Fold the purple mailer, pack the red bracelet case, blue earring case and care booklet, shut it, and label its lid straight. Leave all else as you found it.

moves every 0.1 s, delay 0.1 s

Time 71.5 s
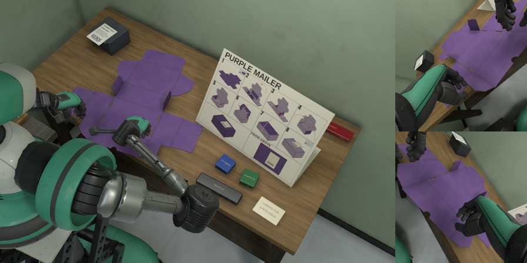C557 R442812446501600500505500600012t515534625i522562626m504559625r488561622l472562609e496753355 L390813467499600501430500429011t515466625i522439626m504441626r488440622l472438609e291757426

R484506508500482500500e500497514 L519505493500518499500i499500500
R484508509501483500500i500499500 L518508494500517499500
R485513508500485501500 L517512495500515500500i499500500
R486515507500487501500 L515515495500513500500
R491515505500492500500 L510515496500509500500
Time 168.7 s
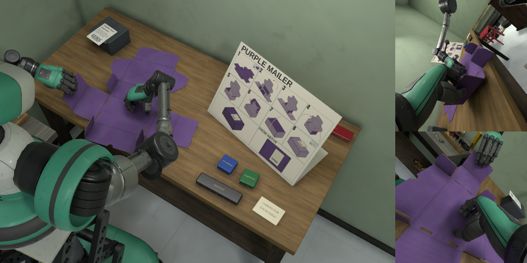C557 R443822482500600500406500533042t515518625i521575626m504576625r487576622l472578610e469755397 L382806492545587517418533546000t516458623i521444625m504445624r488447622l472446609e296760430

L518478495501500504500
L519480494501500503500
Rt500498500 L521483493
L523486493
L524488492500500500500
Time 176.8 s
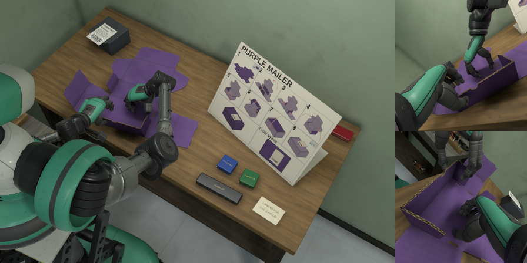C557 R443822482499600501406499533044t514517624i520575626m505577625r487576622l472578610e469755397 L417809468514592537469539414036t514479624i521429625m504427625r488428622l472426609e320781402

L504508506486488504500t501504500i500495500m500497500r500495500l500495500e527503509
Rt501501501i502499500 L504508505486488503500t501504500i500495500m500497500r500496500l500496500e523500515
L503508505486488502500i500497500e520499517
Ri502499499 L503510504486488501500t502500500i500497500m500497500r500497500l500497500e517498517
L503511503486488500500i500498500m500497500r500497500l500497500e515497516
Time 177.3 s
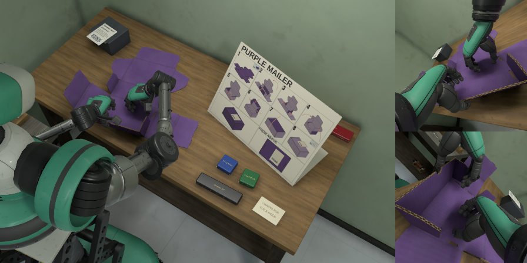C557 R443822483500600501406499533043t515518625i522575626m504576625r487576622l472578610e469755397 L418814469504599515488515402054t514490624i521421625m504421625r488421622l472418609e333782407

Rt501501500 L502512503486489499500t503499501i500498500e512496515
Ri499501500 L502513503486489498500i500498500m500498500r500498500e510496514
L502515503488490498500e508496514
Rm501499500 L501515503490492499500t502497500e505496514
L501515504494495500500t501498500i500501500r500501500l500501500e502497512
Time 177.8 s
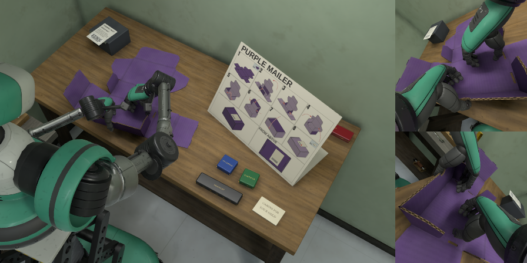C557 R444822482500600501405500533042t515518625i522575625m504576625r487576622l472578610e469755397 L419820469506600492507492401058t516491625i521418625m504418625r488417622l472416609e339780415

L500515504t500493500i500504500m500502500r500506500l500506500e500498509
L500512503t500492500e499499505
Rt502500500i500500501 Lt499499500i500498500m500498501r500498500l500497500
Rm500499501 Ll500496500
Li500496500l500496500
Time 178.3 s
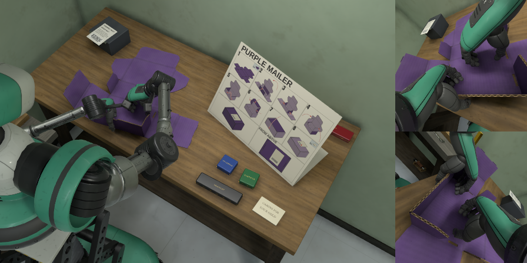C557 R444822482500600501405500533042t514518624i521575625m504575625r487576622l472578610e469755397 L419822470507599490509490401052t515488624i521420625m504420624r488420622l472417609e339779419

Ri500501500 Lm501496502
R502506498i500499500m500499500r500498500l500499500 Li500496500
R502494498t501508499i500496499m500498499l500498500 Lm501495502
R502479499t502517497i500491499m500495499r500497500l500496500
R503466501501500500500t502530491i499484496m500492497 Lm501494502
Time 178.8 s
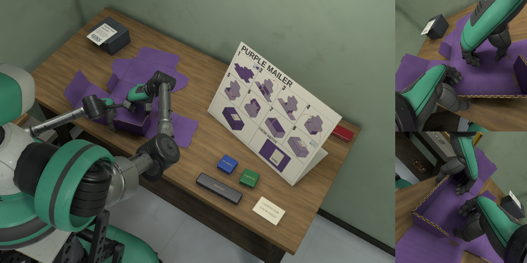C557 R444820481500600500405500533035t515523624i521572625m504574625r487574622l472577610e470756396 L419822470506599490510490401055t515490624i521418625m504420624r488418622l472415609e339779419

R507465502503499499500t503529490i499484496m500490498r500498500e518492493
R514470502507499497500t499489503i500505501m500502501l500499500e521493489 Lt500498500i501497500m501493502
R520475503511498496500t498477507i501512503m500504502r500498500l500499500
R523479503513498496500r500499500 Lm501492503
R522481503512498496500 Lt501498500
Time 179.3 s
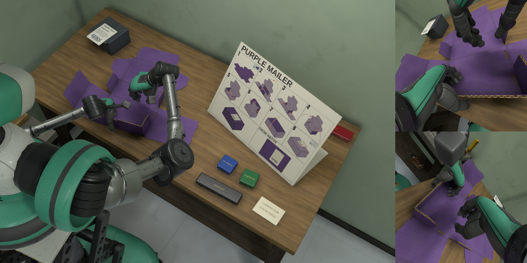C557 R450803482505599513405501531026t515528623i521568625m504570625r487571622l472574610e480753390 L419822470506599490510490401056t515489624i521417625m504420624r488418622l472415609e339779419

R514489502508499497500 Lm501491503
R505497502 Li499501500
Li499502500m501490502
hold
Lm501489502
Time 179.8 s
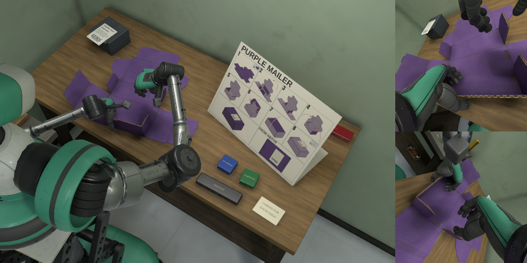C557 R455799483508597523405501530031t515524624i521570625m504570625r487571622l472573610e484752386 L419822470506599491510490401055t515489624i521417625m504420625r488418622l472415609e339779419

Li500501500m501489503
R501501502 Lm501488503
R501502503
hold
Lm501487502
hold
Lm501486503
R505503506503501499500
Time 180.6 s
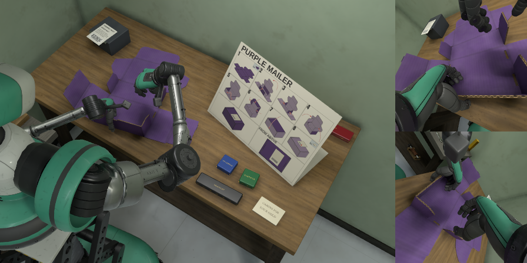C557 R455799484508597523404501530031t515524624i521570625m504570625r487571622l472573610e484752386 L419822469506599491510490401055t515489624i521418625m504419625r488418622l472415609e339779419

R511507514509502498500 Lm501486503
R516511520513503497500 Lm501485503
R517513522514503496500
R514515520511502496500t500502500r500499500l500499500
R509519516506501498500t500507499i500498500m500499500 Lt500499501
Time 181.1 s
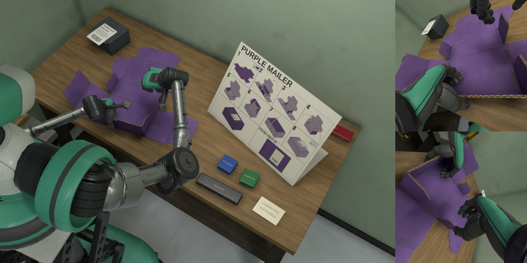C557 R462803492514591540406500534031t515524624i521570625m504570625r487571622l472573610e483754385 L419822469506599491510490401055t515488624i521418625m504419625r488418622l472415609e339779419

R505521513t500501500i500501500m500501500r500499500l500498500 Lm501485502
R504521511t500506499i500497500m500498500 Lm500484502
R504520511t500497501i500499501r500499500 Lt501499500
R503521511t500503500i500499500m500499500
R503516509t500496500
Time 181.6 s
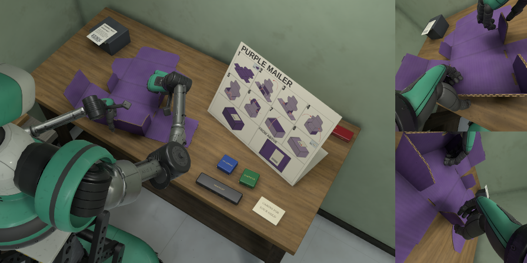C557 R465813498515589543406500534026t515528624i521568626m504568625r487569622l472571610e477756390 L419822469506599491510490401055t515488625i521418625m504418625r488418622l472415609e339779419

R502508505t500498500
hold
Lm501484502
Lt501500500
Rm500499500r500497500l500497500
Rt501510498i500496500m500498500
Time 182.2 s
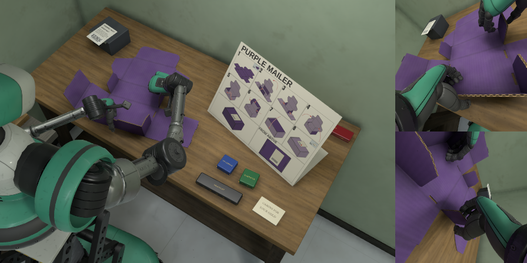C557 R465816499515589543406500534028t515526624i521568625m504569625r487569622l472571610e474755393 L419822469506599491510490401055t515488625i521418625m504418625r488418622l472415609e339779419

Rt500501500i500499500 Lt500500499
Rt500506499i500497500
Rt502519494i499490497m500494498
Rt500501500i500499500m500499500
Rt501507498i500495499m500497499r500497500l500497500
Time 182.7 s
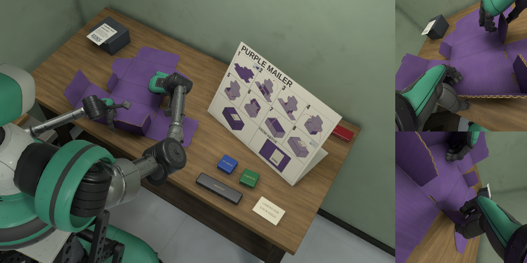C557 R465816499515589543406500534013t516536622i521563624m504565624r487566622l472568610e474755393 L419822469506599491510490401056t515489624i521418625m504418625r488418622l472415609e339779419

R500501502t502516493i500490497m500494498 Lm500484502
Rt503526487i499485494m500491497 Lt501499501
Rt502518491i499490496m500494498r500496500l501496500
Rt501509497i500492498m500497500r500495500l501495500
Rt502516492i500486495m500494499 Lm500484502
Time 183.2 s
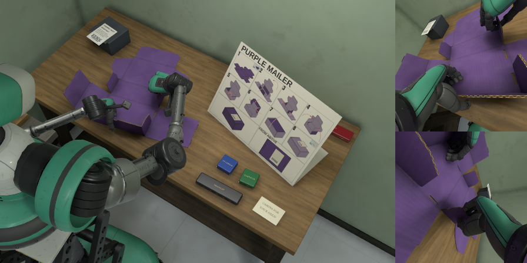C557 R465816500515589543406500534000t516546619i520558623m504560623r487562622l472565610e474755393 L419822469506599491510490401056t515489624i521418625m504418625r488418622l472415609e339779419

Rt503518491i499485494m500494498
Rt504524486i499482492m500492497
Rt504525484i499481491m501492496
Rt504527484i499479491m501489496r500497500l500497500
Ri499478490
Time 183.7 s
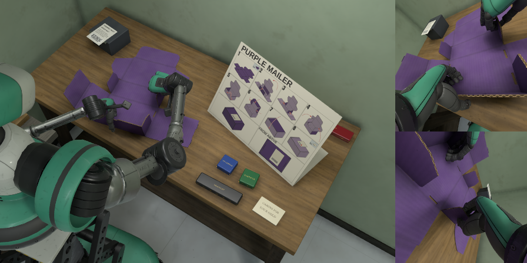C557 R465816500515589543406500534000t516547619i519558624m504559624r488558622l473561610e474755393 L419822469506599491509490401056t515489625i521418625m504417625r488418622l472415609e339779419

hold
Rt504528483i497477489m500487494r500498500l500498500
hold
hold
Lm500485502
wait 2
R499494493506500497500
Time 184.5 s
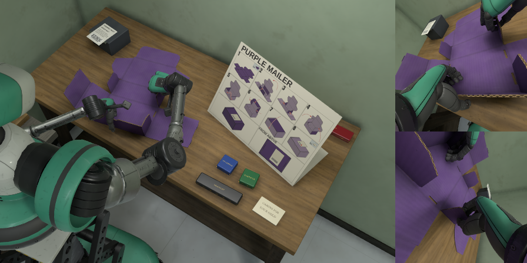C557 R465816500515589543406500534000t516546620i522557624m504559624r488554622l473557610e474755393 L419822469506599491509490401056t515489625i521418625m504417625r488418622l472415609e339779419

R495486484511500495500
R492484478513500496500
R490486476512500497500 Lm500485502
R488491474510500497500e516505461 Lt501500499
R486495474509500497500
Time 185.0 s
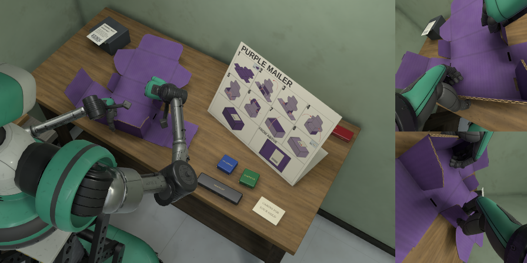C557 R464811492521579557406500535000t517546620i522557625m504558624r487554622l473557610e482761376 L419822469506599491509491401055t515489625i521419625m504418625r488418622l472415609e339779419

R485502473508499498500
R484507473507499499500 Li500497501
R485511475505499499500 Lt501498501i500499501m501484503
R485516477503499500500t505530481m501492496 Lt503497501
R488517484500499501500i498477488r501494497 Li500501500m502485503
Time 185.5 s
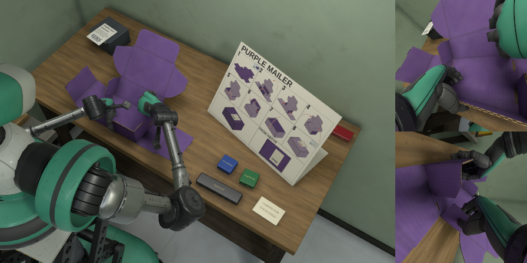C557 R459810479526567569406501535000t515545621i522557625m503556623r487555622l473557610e487763358 L418822470505599491510491401058t513490624i521417626m503417625r488418622l472415609e339779418

Rt508531481i498479490
Lt504498500
R496513498496498501500 Lm502487502
Lm503487502
Lt504497500
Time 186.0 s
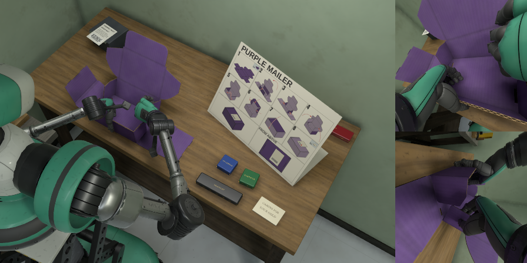C557 R457811475527564572406500535000t512546620i520558625m504556623r488553621l473557610e487764355 L418822469506599491510491401057t514489624i521418626m503416625r488418622l472415609e339779418

R496512499 Lt504497501
Rt508528483i499479490m501492497 Lm503488503
R499508501t507522489i500483493m501494498r500497499
R501505502t505518491i497486494m500496498r500498499 Lm502488502
R501506502t504516493i495488495m500497499 Lm502489502
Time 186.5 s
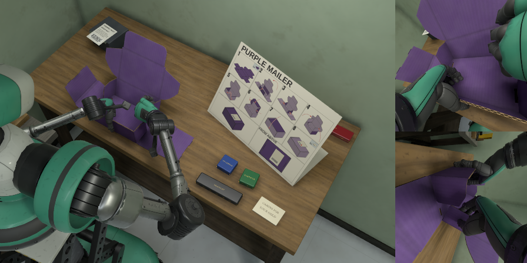C557 R457811475526565572406499535000t514545621i525557625m504555623r488553621l473557610e487763355 L418822469505599491510491401057t515489625i521418626m504416626r488418622l472415609e339779418

Rt504513495i498489496m500497499
Rt504511496i499490496
Rt504511496m500498499 Lt504496499
Rt504510496i500491496r500498499
Ri500492497r500499500 Lm502489502
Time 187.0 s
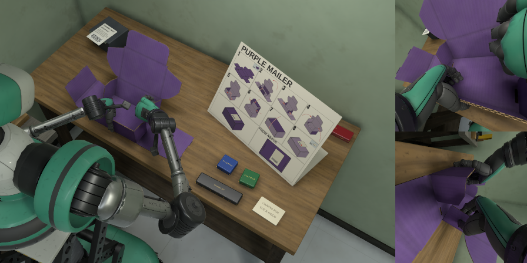C557 R458811476525566571406500534000t513544621i521558625m504556624r487553621l473557610e487763355 L418822469505599491510491401057t515489624i521418626m504417626r488418622l472415609e339779419

Rt504509497
R499506500499500500500 Lm502489502
R498507497501500499500t504508497i500492497
R497508493503500498500 Lt504495500
R496509490504500497500
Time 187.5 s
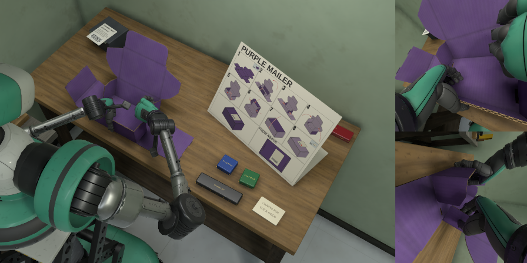C557 R457811475527564572406500535000t513544621i521558625m504556624r487554622l473557610e487763354 L418822470505599491510491401057t515490624i521418626m504417625r488418622l472415609e339779419

R496510490504499496500i500493497
R496511491505499496500 Lt504494500
R496511493505500497500 Lm502490502
R497509496502500498500
R499506499500500499500 Lt503494501
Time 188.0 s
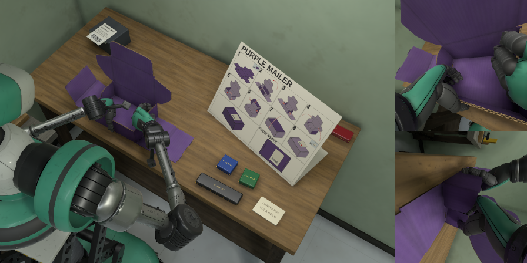C557 R455814470530554578406502534000t513543621i522558625m504556624r487553621l473557610e485765348 L418822469505599491510491401057t515489624i521418626m504417625r488418622l472415609e339779419

hold
hold
Lm502491503
Lt504494500
Rt502509497i499494498m500499500l500499500
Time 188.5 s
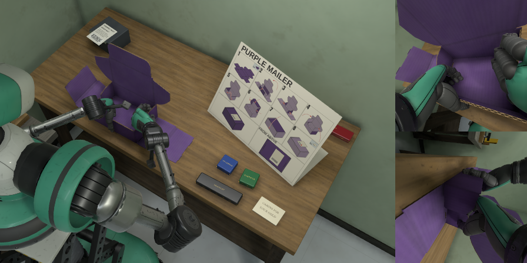C557 R455814470531554578406503535000t513543621i522558625m504556624r487553621l473557610e485765347 L418822469505599491510491401057t515489625i521418626m504417625r488418622l472415609e339779419

Rt503512496i499492498m500498500r500498499
Rt503516494i499490497m500497499
Rt503511496i500492498m500497499
R501504501t501503499i500497499m500499500r500499500 Lt503494499m502492502
Rt500499500i500500499m500501500r500501500l500501500
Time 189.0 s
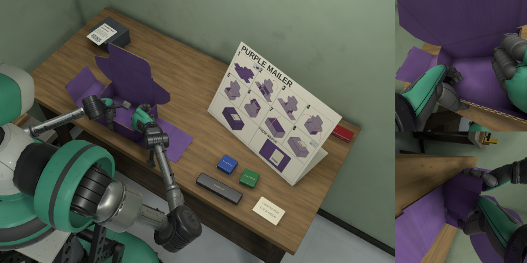C557 R455814470531554578406503535000t513544622i522559626m504556624r487553621l473556610e485765347 L418822469505599491510491401056t515489625i521418626m504417625r488418622l472415609e339779419

R501504501t500499500i500501500
Rl500501500 Lt503493500
hold
Rt501499499i500501499m500502499r500501500l500502500
Rt501498499r501503500l500503500
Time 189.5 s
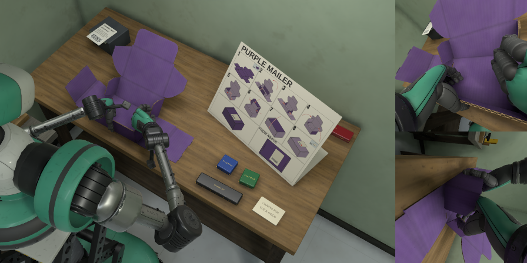C557 R455814470530555578406503534002t512542622i522560626m504557624r487555622l473557610e485765347 L418822470505599491510491401057t515489624i521418626m504417625r488418622l472415609e339779419

R502502501m500502500
Rt500497501m500502501r500503500l500503500 Lm501493503
Rt501492502i499503500m500505501r500508500l500507500
Rt501491502i499504500m500505501l500507500
R501501502t501492502i499503501l500506500
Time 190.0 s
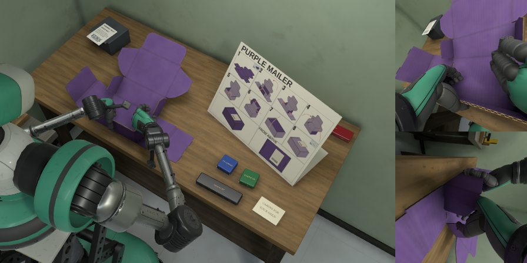C557 R456814469530555578406503534012t514535623i521563625m504562624r487562622l473564610e485765347 L418822470505599491510491401056t515489624i521418626m504417625r488418622l472415609e339779419

Rr500502500
R502500502500500500500t501495501i500503501m500503501r500503500l500503500 Lt504492500
R504491503497500502500
R506481503493500504500i500502500 Lm501494502
R509472504490502507500t500497500i500502500m500502500r500502500l500502500
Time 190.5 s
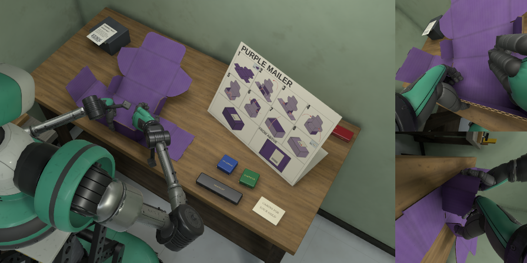C557 R456812470529558576406502534025t515527624i521567626m504567626r488568622l473569610e486764347 L419822470506599492510491401056t516488625i521418626m504416626r488418622l472415609e339779419

R509471504487504510500t500499500 Lt502494500
R509477504487506512500t500498500i500502500m500502500r500502500l500502500 Lm501496502
R507486503489509513500 Lt501494500
R506491502490511512500r500501500 Lt501495499
R505493501490511512500t500499500m500501500r500501500l500501500 Lm501497502
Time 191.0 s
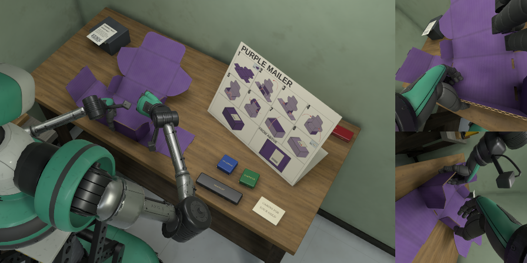C557 R460801470523577559411492545030t515525624i521569626m504569626r488570622l473572610e491760351 L419822470506599492510491401056t516488625i521418626m504416625r488418622l472415609e339779419

R506494501491511512500t500499500
R506496501491511512500t500499500i500501500 Lt501495500
R506497501491512512500
R506497501491512512500t500499500m500501500r500501500l500501500 Lt500495500m500498502
R505497501491512512500
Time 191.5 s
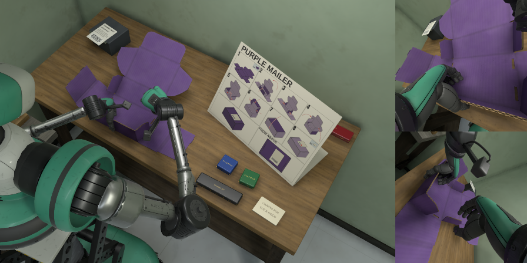C557 R463798469514590541426482564032t515524624i521570626m504570626r487571622l473573610e490760353 L419822470506599492510491401056t516488624i521418626m504416625r488418622l472415609e339779419

R505497501491512512500
R506497501491511511500
R506497501491511511500t500499500i500501500
R506497501491512512500 Lm501499502
R505498500491512512500m501501500l500501500 Lt500495500
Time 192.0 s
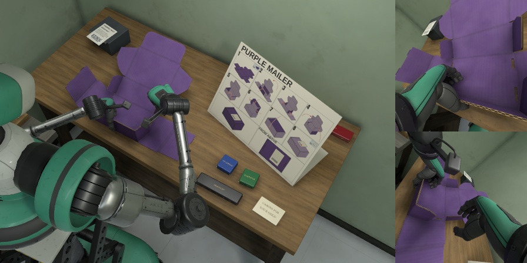C557 R465796468500597524445480581033t515523624i521571626m503571626r487572622l473573610e489761355 L419822470506599492510491401056t515488624i521418626m504416625r488418622l472415609e339779419

R505498500491512512500
R506498500491512512500r500501500
R506498501491511511500 Lm501500502
R506498501491511511500
R506499500491512512500
